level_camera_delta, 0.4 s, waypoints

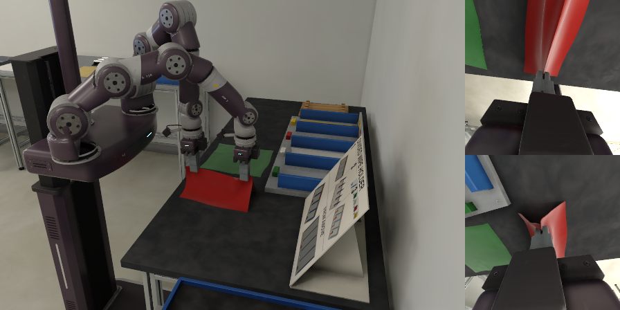R 44 629 1135, 1 100 4, -33 4 -94, 2. L -127 629 1194, 3 100 2, -32 3 -95, 2. Base. Camera 1567, 0 44 90, 100 0 0

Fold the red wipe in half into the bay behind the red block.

R509459507506499498499 L508459506508499498499 B500500500
